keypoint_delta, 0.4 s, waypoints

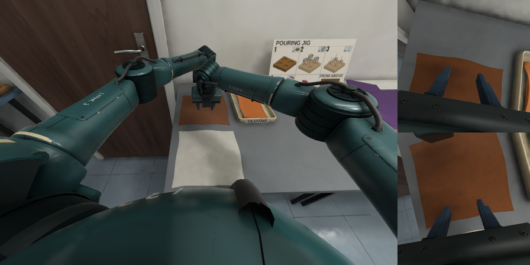R 30 375 483, 0 92 40, 100 0 -1, 51. L 29 373 654, 0 88 48, 100 0 -1, 51. Base. Head 17 49. Camera 454, 0 75 66, 100 0 0

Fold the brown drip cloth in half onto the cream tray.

R498563503499499499499499501 L497564502501499500501500499 B500500500 E499500
